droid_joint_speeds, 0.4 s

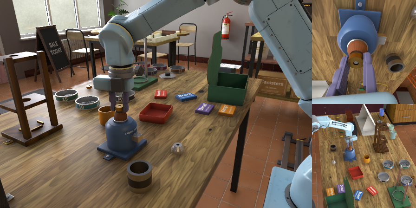R joints 6 31 25 92 -33 71 -104, 576 105 134, -1 1 -100, -96 -29 0, 25. Torso joints 409. Camera 181 581 401, 48 -79 -39, -86 -51 -1

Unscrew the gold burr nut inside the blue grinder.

[0.26, 0.10, 0.37, -0.05, -0.28, 0.10, -1.68, 0.76, 0.000]
